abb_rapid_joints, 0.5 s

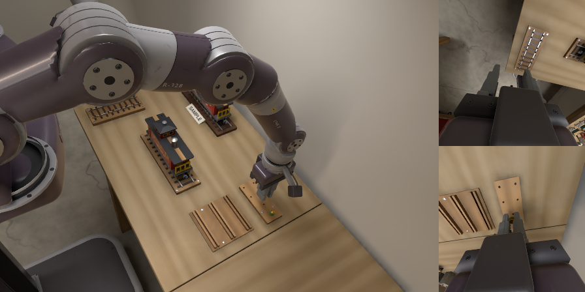R joints 8 72 23 51 0 34 -98, 546 -258 854, 0 0 -100, 100 -1 0, 11. L joints 27 26 39 107 2 7 -24, 331 324 971, 1 0 -100, 8 -100 0, 51. Torso joints 857. Base. Camera 128 -558 1563, 42 52 -75, 84 -54 10
T_ROB_R: MoveAbsJ [8.1,71.8,22.7,51.1,-0.1,34.2,-97.6], vmax, fine, tool0;
T_ROB_R: g_MoveTo 10.8;
T_ROB_L: MoveAbsJ [26.8,26.0,39.1,107.1,1.7,7.2,-23.8], vmax, fine, tool0;
T_ROB_L: g_MoveTo 50.7;
Set_torso [857.1];
Set_base [0.0,0.0,0.0];

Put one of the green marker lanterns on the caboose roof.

T_ROB_R: MoveAbsJ [-3.1,54.8,30.3,66.4,0.0,28.7,-86.5], vmax, fine, tool0;
T_ROB_R: g_MoveTo 0.0;
T_ROB_L: MoveAbsJ [26.8,26.0,39.1,107.1,1.6,7.2,-23.8], vmax, fine, tool0;
Set_base [-0.1,0.0,0.0];
